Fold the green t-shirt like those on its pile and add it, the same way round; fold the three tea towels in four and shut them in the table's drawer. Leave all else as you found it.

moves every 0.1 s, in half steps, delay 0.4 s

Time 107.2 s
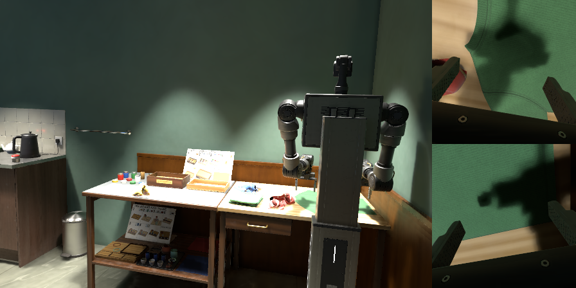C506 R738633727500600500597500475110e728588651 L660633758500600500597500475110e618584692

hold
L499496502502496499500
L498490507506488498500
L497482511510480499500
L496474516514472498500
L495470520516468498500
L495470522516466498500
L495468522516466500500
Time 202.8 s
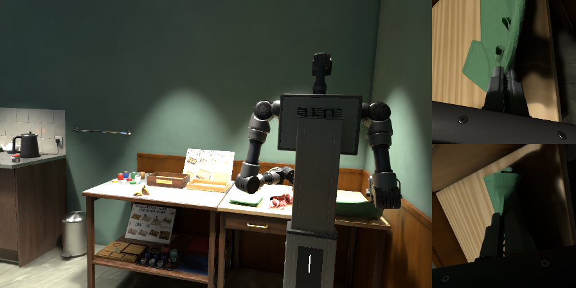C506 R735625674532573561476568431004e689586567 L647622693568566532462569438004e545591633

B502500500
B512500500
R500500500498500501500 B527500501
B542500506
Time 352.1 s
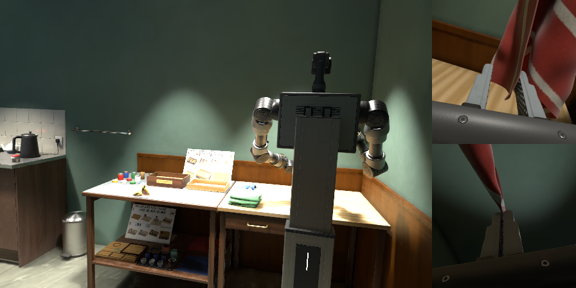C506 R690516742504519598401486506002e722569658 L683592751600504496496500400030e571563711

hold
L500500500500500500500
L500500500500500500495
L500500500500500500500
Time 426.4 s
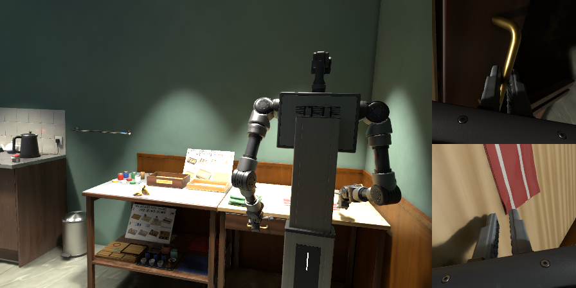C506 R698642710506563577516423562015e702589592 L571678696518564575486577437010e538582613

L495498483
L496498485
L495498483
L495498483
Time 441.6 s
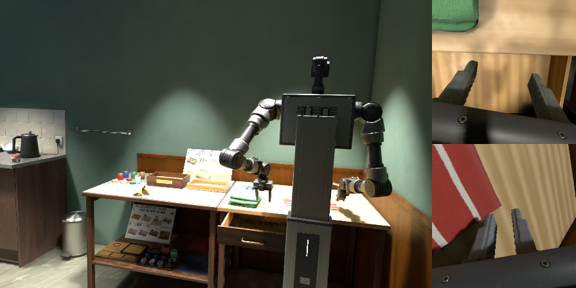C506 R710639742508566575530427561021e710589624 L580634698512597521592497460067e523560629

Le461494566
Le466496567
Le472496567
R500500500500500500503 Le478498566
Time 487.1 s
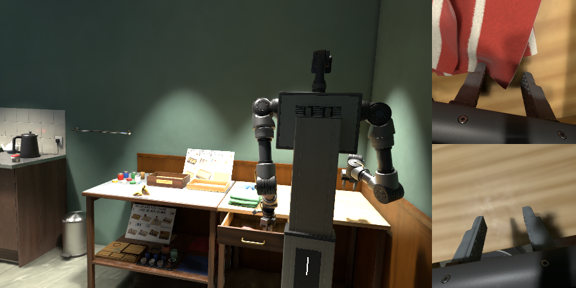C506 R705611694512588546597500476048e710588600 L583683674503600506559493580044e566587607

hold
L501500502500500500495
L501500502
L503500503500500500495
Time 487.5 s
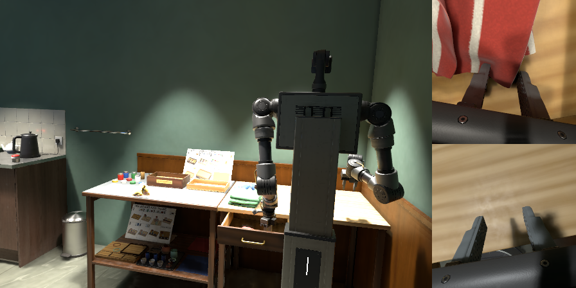C506 R705611694512588546597500476048e710588600 L584683675503600506559493580031e566587608

L503502503
L503502503500500500495
L501502504
L501502504502500499495
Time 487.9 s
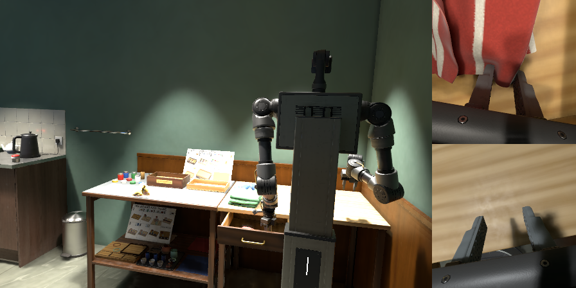C506 R705611694512588546597500476048e710588600 L584683675503600506559493580021e566587608

L501502502
L502502499500500500495
L500502500
L500502500
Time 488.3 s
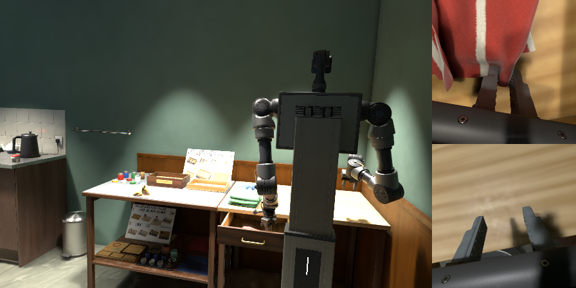C506 R705611694512588546597500476048e710588600 L585684676503600506559493580014e567588609

L500502500
hold
hold
L497486503500496500500
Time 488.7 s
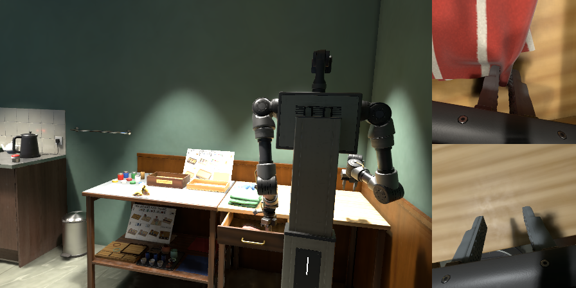C506 R705611694512588546597500476048e710588600 L585684676503600506559493580014e567588609

L493474506500494500500
L491466506501494502500
L491468504501492502500
L487480505501488504500
L484494508501486504500
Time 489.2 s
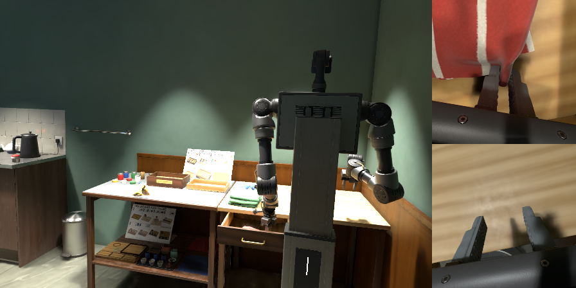C506 R705611694512588546597500476048e710588600 L584682677503600507558493581014e567588609

L481500513501484502500
L478502512501484502500
L486508508501490502500
L492516502
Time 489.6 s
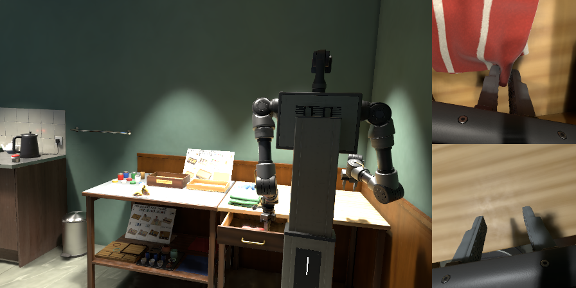C506 R705611694512588546597500476048e710588600 L582677678501600507552494585014e566587607

L498520501
L498520501500500500507
L499512502
L499502502500500500510
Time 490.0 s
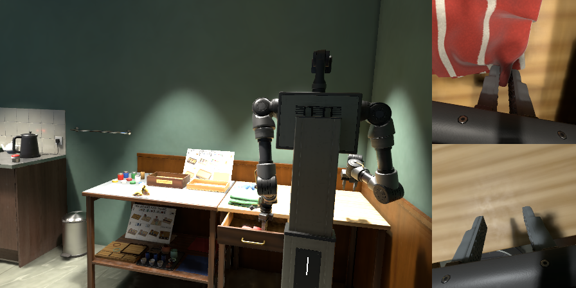C506 R705611694512588546597500476048e710588600 L578678680499600507545494589014e567588609

L501498502500500500508
L501498502500500500509
L503498503
L503492503500500500522
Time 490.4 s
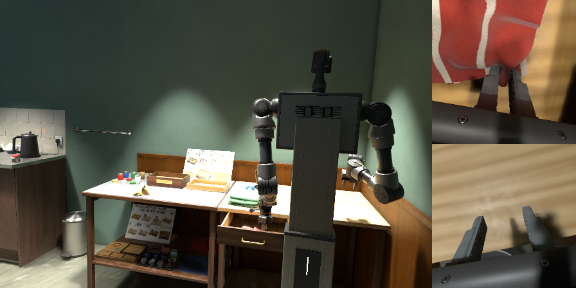C506 R705611694512588546597500476048e710588600 L578682680499600507545494589021e568588610

L501470502
L499446498500500500529
L505434488499504498500
L513434478499508498526
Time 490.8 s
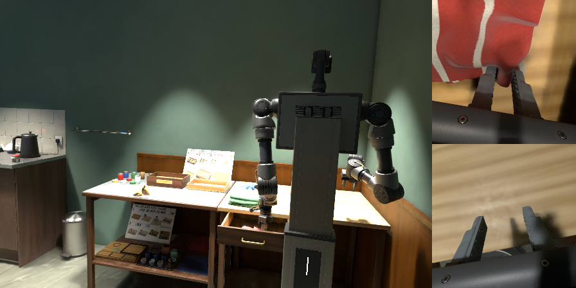C506 R705611694512588546597500476048e710588600 L579681681499600507545494589022e568588611

L515436471498510499500
L516438473498510499507
L516438475497510497500
L514440474497510497500
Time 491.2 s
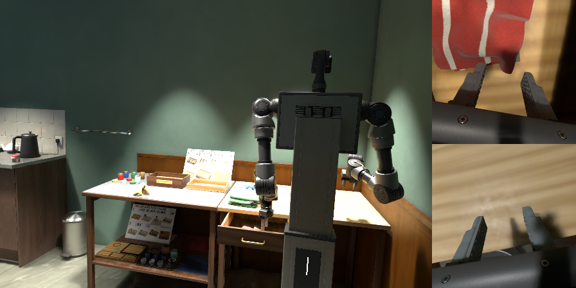C506 R705611694512588546597500476048e710588600 L579670679499600507546494589055e565587607

L509462481498506499500
L504484491
hold
hold
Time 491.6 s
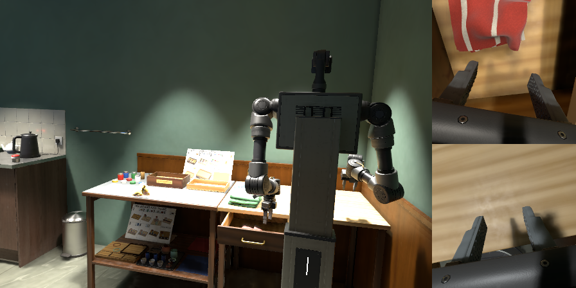C506 R705611694511588546597500476048e710588600 L582657674501600506552494585066e554586603

hold
hold
L498488507504506501500
L496476516510514499500
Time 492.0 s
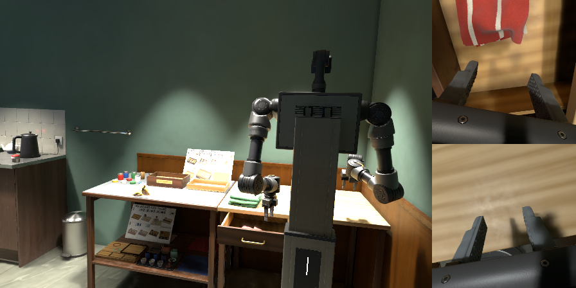C506 R705611694512588546597500476048e710588600 L583654672502600505554495584066e546586605

L494462524516522500500
L495452528521526501500
L494446533523528500500
L494446533522528498500
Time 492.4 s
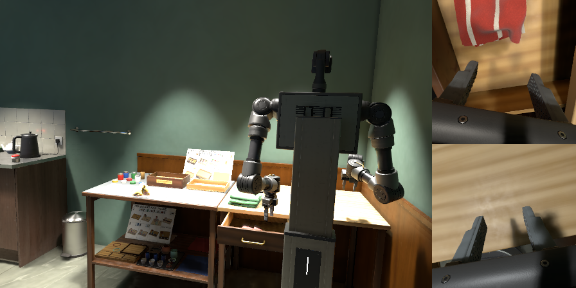C506 R705611694511588546597500476048e710588600 L583652673501600507556493583066e545586606

L496446532523530500500e423478547
L496446534523530500500e415472572
L488448549520528505500
L484450564517528508500e484496525
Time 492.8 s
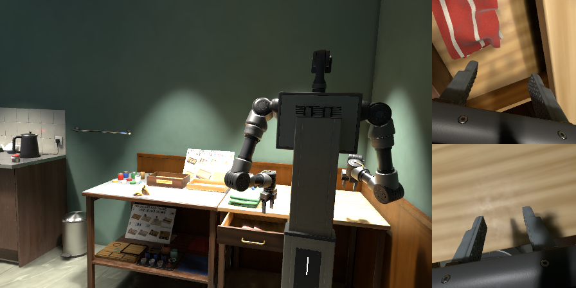C506 R705611694512588546597500476048e710588600 L582644678503598520568483571066e530584613

L480450575513528511500e537516476
L480450573514528513500e578532451
L476450574514528515500e596534463
L475452579514528515500e603534483
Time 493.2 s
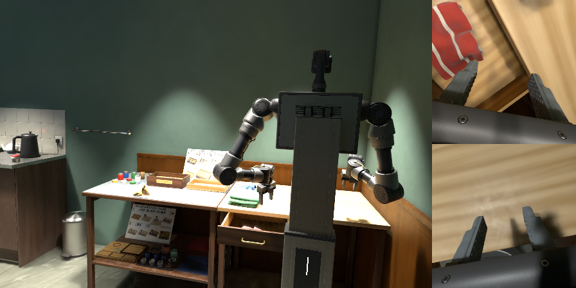C506 R705611694512588546597500475048e710588600 L580632688508593535583475550066e515579626

L472460584512526513500e602532512
L473466586507524513504e589528541
L477474587504520514500e565520566
L480480588502518514507e542512582
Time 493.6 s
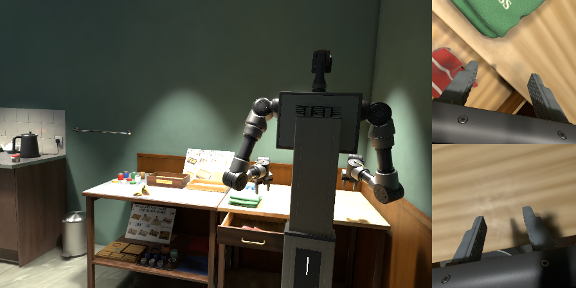C506 R705611694511588546597500476048e710588600 L576621703508590542593479529066e528584619

L480482588499518513500e532506591
L480482588497518513510
L480482588497518513500
L479482584499518513500
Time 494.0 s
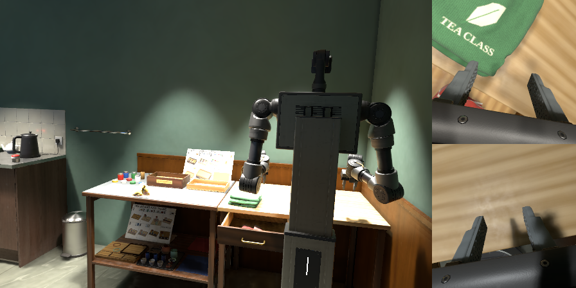C506 R705611694512588546597500476048e710588600 L571614721507589545598486512066e548590625

L486486566498516509500
L489488546500510506500
L495492522501504504500
L498496507501502502500
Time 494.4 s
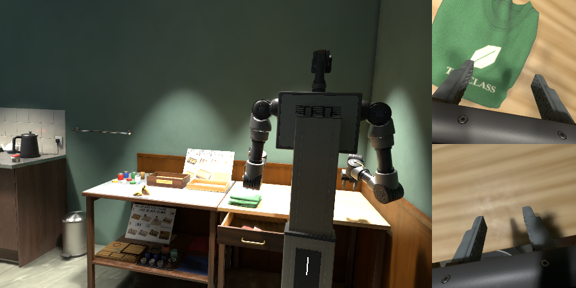C506 R705611694512588546597500476048e710588600 L567610739505590543600495499076e554590645

hold
L500500500
hold
hold
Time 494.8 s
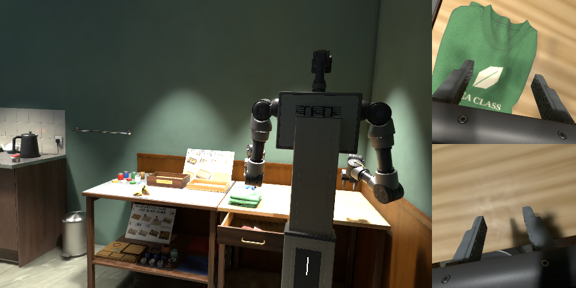C506 R705611694512588546597500476048e710588600 L565609748504591542600500492076e557589655

hold
hold
L502500499
hold
hold
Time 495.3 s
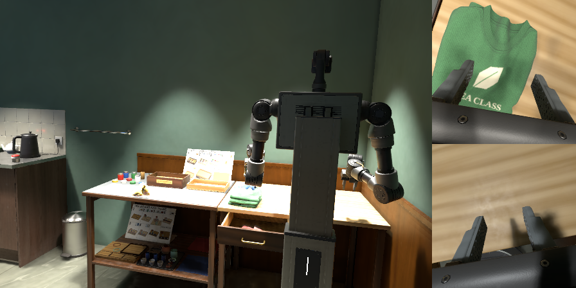C506 R705611694512588546597500476048e710588600 L565609748504591542600500492076e557589655

hold
B503500500
B514500500
B529500500
B543500499
B554500499
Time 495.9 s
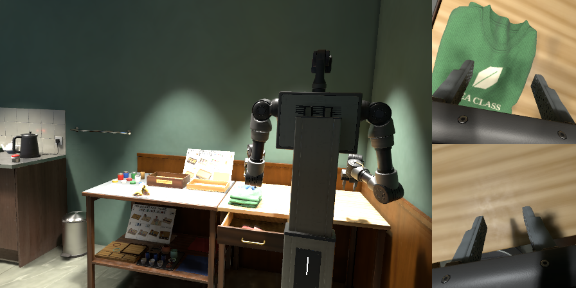C506 R705611694512588546597500476048e710588600 L566609748504591542600500492076e557589655

L503506510 B559500500
B559500500
B555500500
B548500499
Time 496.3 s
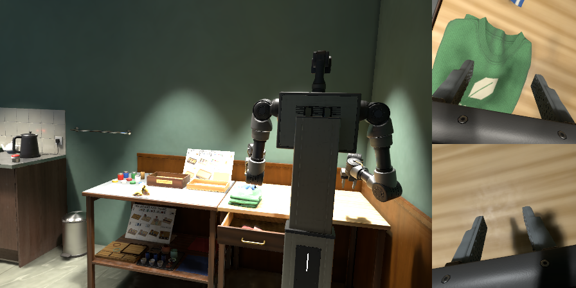C506 R708610703512588546597500476048e713588611 L568608757504590542600499492076e560589665

L499498496 B535500500
B520500500
hold
hold
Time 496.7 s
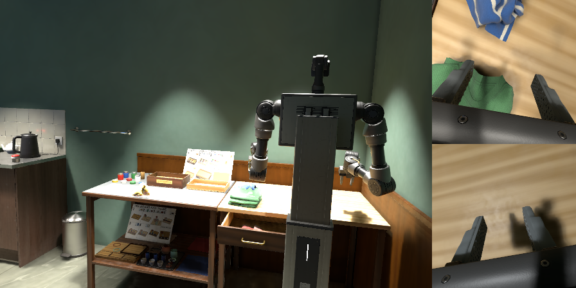C506 R715611726511588545597500476048e720588634 L575609780504591542600500492076e567589689

hold
hold
hold
hold
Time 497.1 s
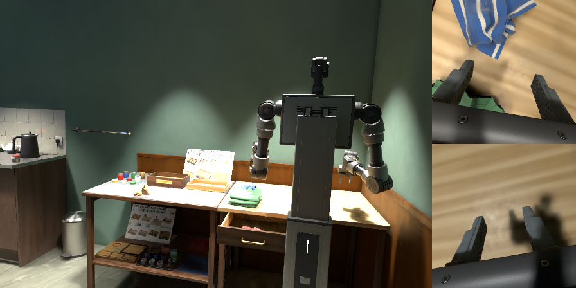C506 R719611738511589545597500475048e723588644 L579609792504591541600500492076e570589699

hold
hold
hold
R500508500e500508500 L500508500e500508500
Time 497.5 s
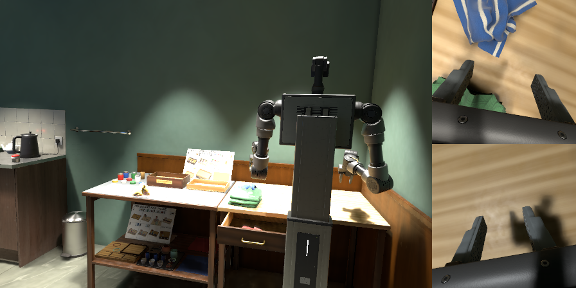C506 R718611737512588546597500476048e723588644 L578609791504591542600500492076e570589698

R501526502e500524500 L501526502e500524500
R501542502e496540499 L501542502e502538499
R500552500e489548497 L500552500e505546497
R500552500e484548496 L500552500e507546496
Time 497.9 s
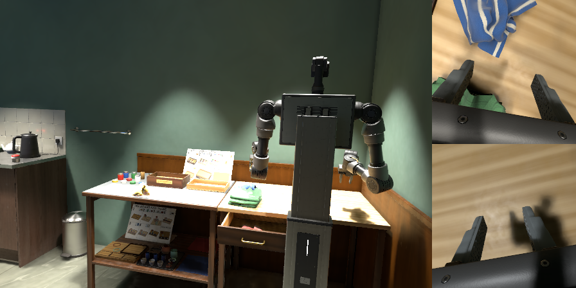C506 R718611737512588546597500476048e723588644 L578608791504591542600500492076e570589699

R502546499e493546498 L499546498e503544497
R500534500e516540504 L500534500e493542504
R500518500e524524506 Le489530507
hold
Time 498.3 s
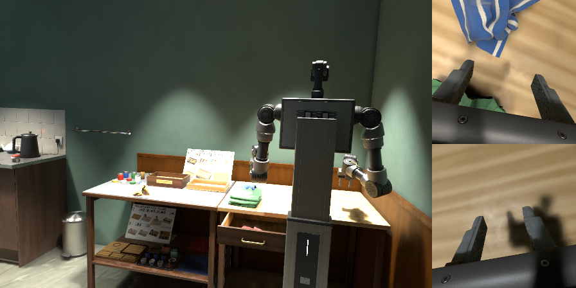C506 R718619737511588546597500476048e721595643 L578616791504591542600500492076e570595698

L500498500
hold
hold
hold
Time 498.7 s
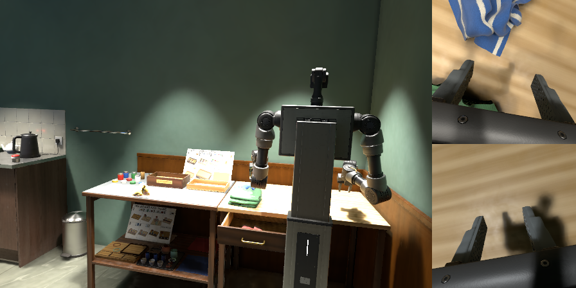C506 R718626737512588546597500475048e723603644 L578624791504591542600500492076e570604698

L506504517500500500495
L512504536
L519504557498502501500
L522506569498502501495
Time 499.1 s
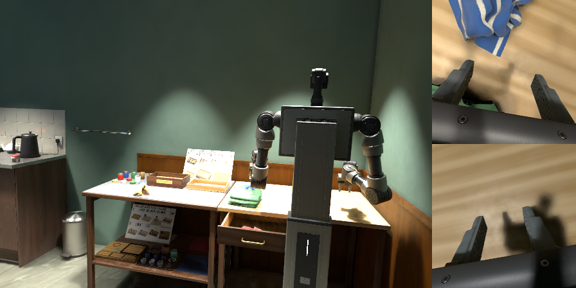C506 R718626737512588546597500476048e723603644 L578623791504591542600500492076e570604699

L524508576500502500500
L524508576500502500495
L526506576500504500500
L526508576498502501495
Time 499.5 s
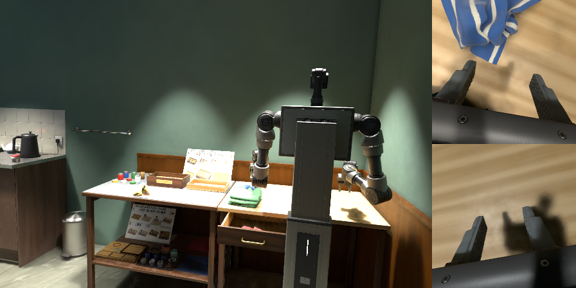C506 R718626737512588546597500476048e723603644 L580624798504591541600500491071e573602704

L521524571498502501500
L515542564498502501495
L513552559
L515552556498500501495
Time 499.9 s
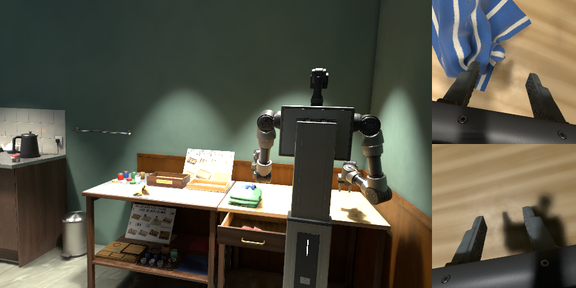C506 R718626737512588546597500476048e723603644 L586626813505591540599500489061e580597718

L515554556
L515552556498502501495
L510542545
L506530531500502500495
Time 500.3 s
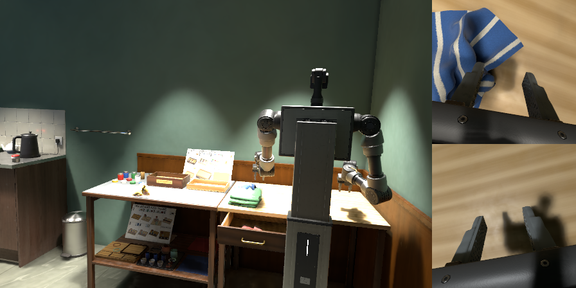C506 R718626737512588546597500476048e723603644 L590633827505592539599500488051e586590729

L502516514
L501504504500500500495
hold
L500500500500500500495
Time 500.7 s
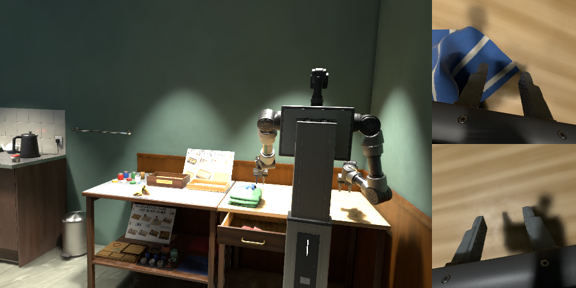C506 R718626737512588546597500476048e723603644 L593644838505593537599500487041e589579742

hold
L498500501500500500495
hold
L499500498500500500495
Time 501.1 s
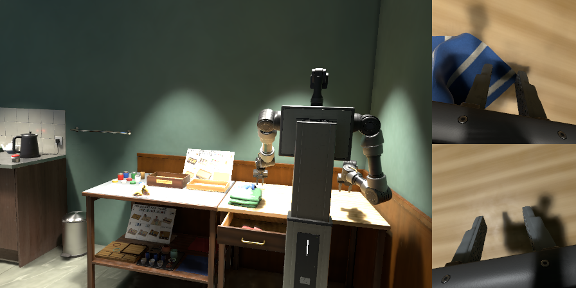C506 R718626737512588546597500476048e723603644 L593646840505593537599500487031e588577745

hold
L500498500500500500495
hold
L500500500500500500497
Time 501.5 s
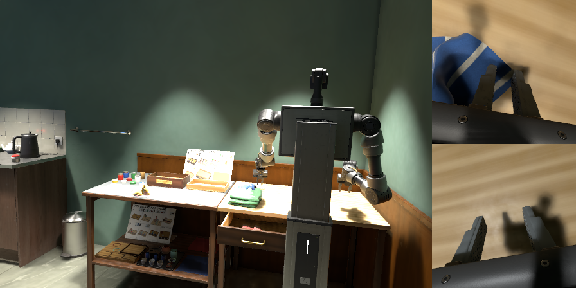C506 R718626737512588546597500476048e723603644 L593646840505593537599500487021e588577745

L500500500
L500500500500500500497
hold
L500502500
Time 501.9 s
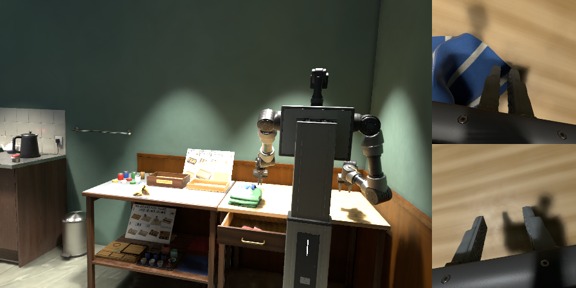C506 R718626737512588546597500476048e723603644 L593646840505593537599500487011e588577745

L498506501
L499510502
L501512502
L501512504
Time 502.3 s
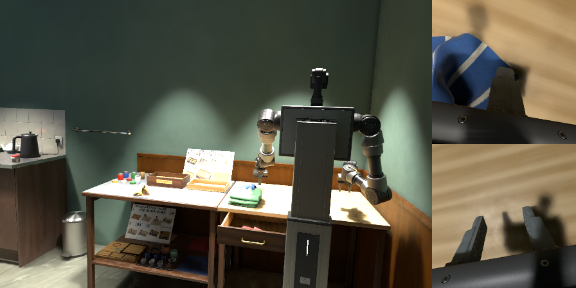C506 R718626737512588546597500476048e723603644 L593646840505593537599500487000e588577745

L499512502
L499510502502498499500
L499510502
L501512502
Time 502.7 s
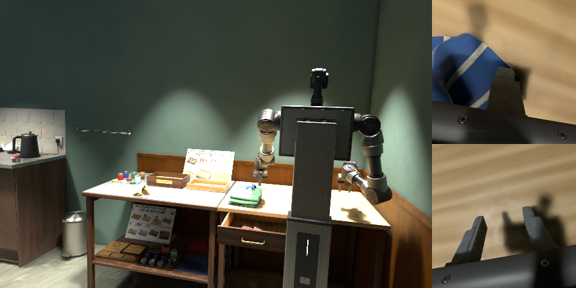C506 R718626737512588546597500476048e723603644 L593648841505593537599500487000e588576746

L499512502
L501512502
L501510504
L501508502
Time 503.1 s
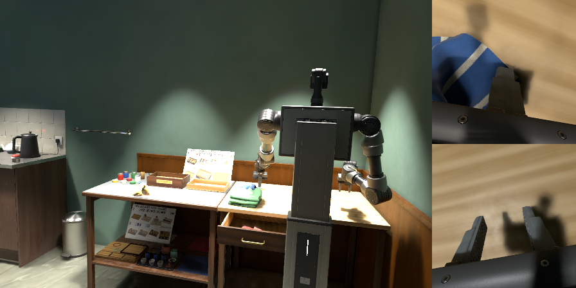C506 R718626737512588546597500476048e723603644 L593650841505593537599500487000e587574747

L500500500
hold
hold
hold
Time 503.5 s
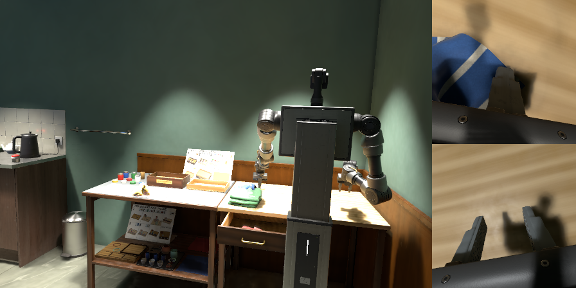C506 R718626737512588546597500476048e723603644 L593652842505593538599500488000e587571750

L501500498
hold
hold
hold
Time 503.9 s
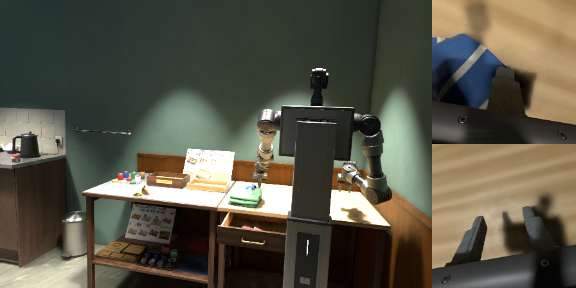C506 R718626737512588546597500476048e723603644 L593652842505593537599500488000e586571750

L500502500
L500504500
hold
L500506500
L509506494501502502500
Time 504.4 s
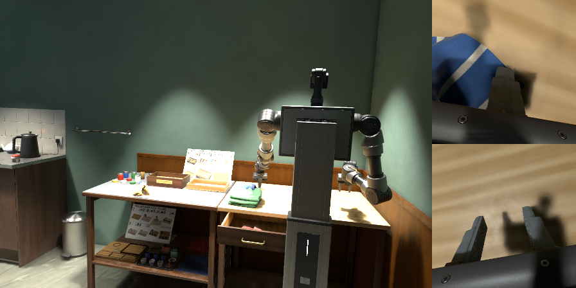C506 R718626737512588546597500476048e723603644 L593652842505593537599500488000e587572750

L519504485501504502500
L535504474498508501500
L545506467498508501500
L552506464501510502500
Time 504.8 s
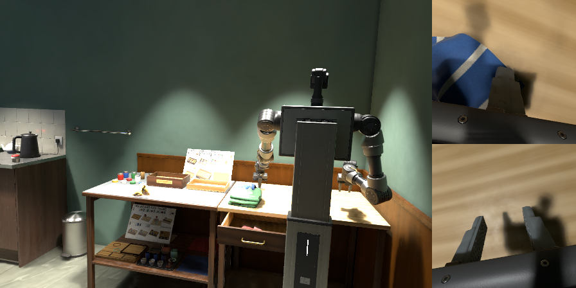C506 R718626737512588546597500476048e723603644 L593652842505593538599500488000e587571750

L552506462501510502500
L552506462499510502500
L552506462499510502500
L554506463499510502500
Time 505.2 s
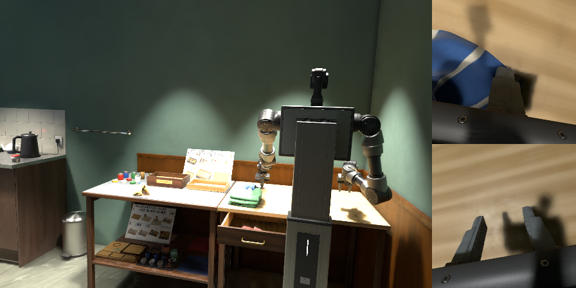C506 R718626737512588546597500476048e723603644 L599652838506593537599501483000e590577744

L554506461499510502500
L551506460501510502500
L546506455501512502500
L546506453500512500500
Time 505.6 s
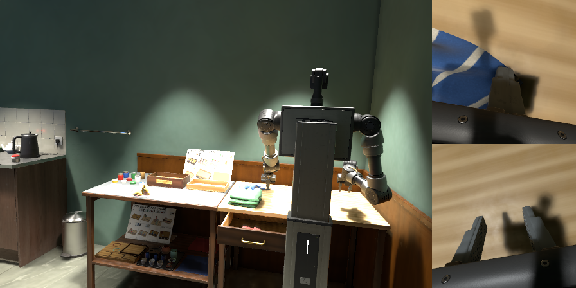C506 R718626737512588546597500476048e723603644 L609652830507592538597503476000e595583736

L545506451498512501500
L545506451499512502500
L545506451499512502500
L543506452501512502500
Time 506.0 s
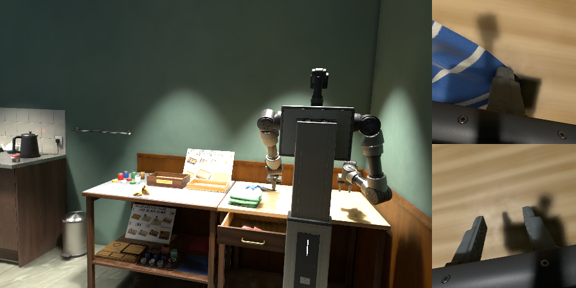C506 R718626737512588546597500476048e723603644 L619652823508592538595505469000e599588728

L544506453500510500500
L545506451498510501500
L547506450499512502500
L543506452501512502500
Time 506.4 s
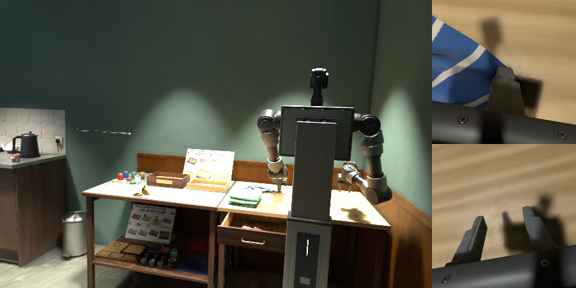C506 R718626737512588546597500476048e723603644 L628652813510592537592506462000e601592720

L544506453500512500500e493514473
L543506452498512501500
L541506452499512502500e489510480
L543506452501514502500
